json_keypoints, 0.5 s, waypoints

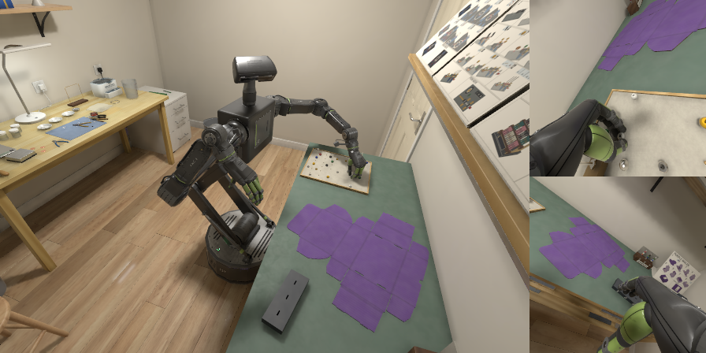R 255 -441 251, 0 0 -100, 100 0 0, 96, tips 15 -12 123, 21 106 124, 4 106 125, -13 107 122, -28 104 102. L 555 210 25, 1 0 -100, -81 58 0, 8, tips 15 -33 124, 24 -56 125, 6 -56 125, -10 -40 63, -21 -40 56. Base. Camera 588 -1036 835, -32 73 -60, 89 45 6
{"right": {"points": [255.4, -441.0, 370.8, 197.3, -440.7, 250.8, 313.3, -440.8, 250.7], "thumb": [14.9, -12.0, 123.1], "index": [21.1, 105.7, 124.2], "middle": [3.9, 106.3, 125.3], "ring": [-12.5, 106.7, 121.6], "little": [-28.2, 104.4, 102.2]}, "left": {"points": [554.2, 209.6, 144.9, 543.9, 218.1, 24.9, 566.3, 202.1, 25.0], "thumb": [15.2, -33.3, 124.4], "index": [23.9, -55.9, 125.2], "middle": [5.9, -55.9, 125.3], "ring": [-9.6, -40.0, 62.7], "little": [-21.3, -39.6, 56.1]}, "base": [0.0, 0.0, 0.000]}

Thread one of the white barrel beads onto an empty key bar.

{"right": {"points": [256.0, -440.8, 370.6, 197.9, -440.6, 250.7, 313.9, -440.7, 250.6]}, "left": {"points": [554.7, 210.7, 154.2, 547.4, 217.1, 34.2, 563.6, 205.4, 34.3], "thumb": [15.2, -41.3, 122.4], "index": [23.6, -53.1, 124.0], "middle": [5.8, -51.9, 123.8], "ring": [-9.5, -41.0, 58.8], "little": [-20.6, -40.5, 53.4]}, "base": [-0.2, 0.1, 0.000]}
